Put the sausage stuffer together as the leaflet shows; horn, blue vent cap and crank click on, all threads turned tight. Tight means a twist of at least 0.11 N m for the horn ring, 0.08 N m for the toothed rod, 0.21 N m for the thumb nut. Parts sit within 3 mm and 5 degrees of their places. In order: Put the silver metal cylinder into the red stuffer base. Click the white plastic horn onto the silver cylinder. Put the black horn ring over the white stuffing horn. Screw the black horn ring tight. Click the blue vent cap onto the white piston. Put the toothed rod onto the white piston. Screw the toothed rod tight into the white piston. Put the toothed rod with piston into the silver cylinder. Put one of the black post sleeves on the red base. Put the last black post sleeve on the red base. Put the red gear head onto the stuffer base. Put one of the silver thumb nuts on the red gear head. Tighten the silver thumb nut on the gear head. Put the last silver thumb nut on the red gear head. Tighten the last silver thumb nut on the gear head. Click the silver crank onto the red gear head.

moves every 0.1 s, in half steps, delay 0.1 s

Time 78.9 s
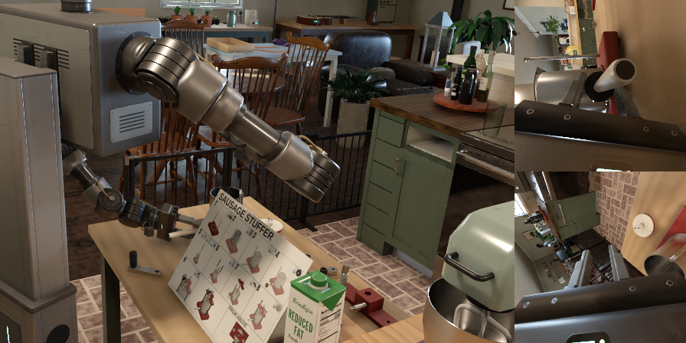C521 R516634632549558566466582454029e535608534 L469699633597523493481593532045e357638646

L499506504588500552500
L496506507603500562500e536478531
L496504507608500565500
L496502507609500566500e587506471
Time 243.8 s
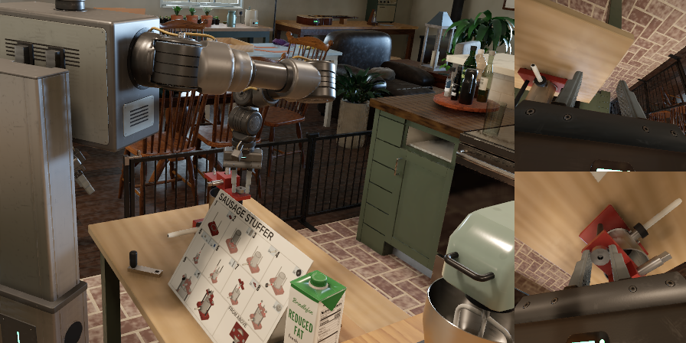C521 R497661627500600500400500498028e539568592 L381671638540587530440500580056e299606658

R498500501500500500513
hold
hold
hold
hold
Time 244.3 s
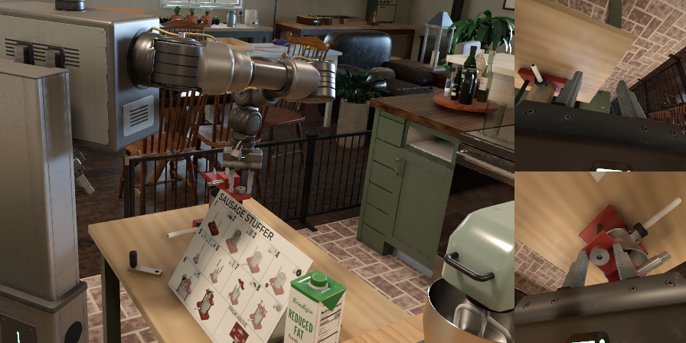C521 R497661627500600500400500498041e539568592 L381671638540587530440500580056e299606658

R500500500
R500500500500488500500e499490504
R500500500500466500500
R500500500500434500500
R500500500500402500500
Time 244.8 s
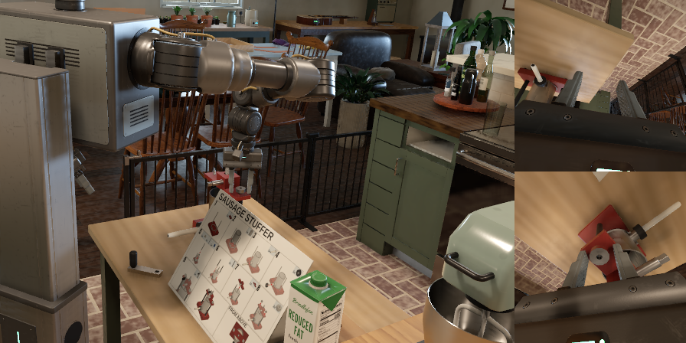C521 R497661627500600500401500484041e539567592 L381671638540587530440500580056e298606658

R500500500500384500500
R500500500500376500500e498486507
R500500500500374500500
R500500500500372500500
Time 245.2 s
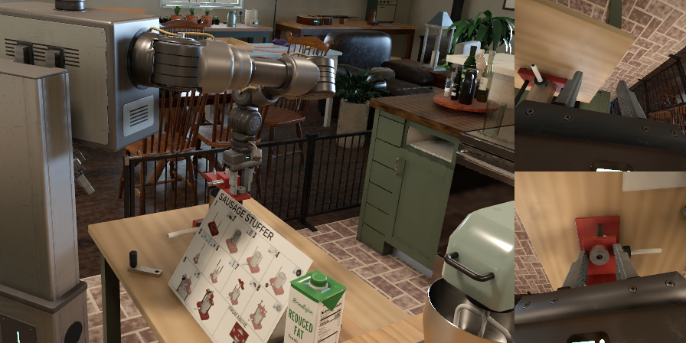C521 R497661628500600500439500421041e539565594 L381671638540587530440500580056e299606658

R500500500501372502500e496486507
R500498500501374502500
R500498500500376500500
R500500500500372500500e498484507
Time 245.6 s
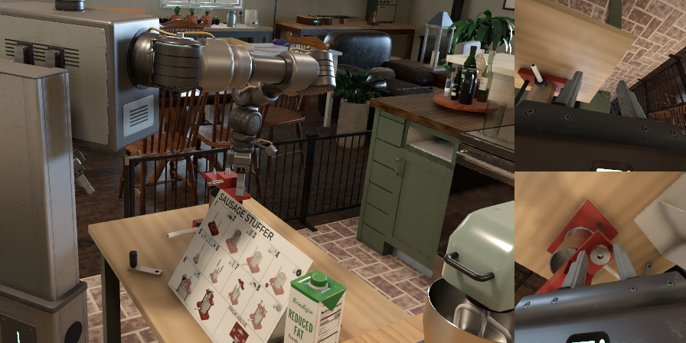C521 R497661628499600500518500402041e538562595 L381671638540587530440500580056e298606658

R500500500500372500500
R500500500500374500500
R500500500501374502500e496482507
R500500500501374502500
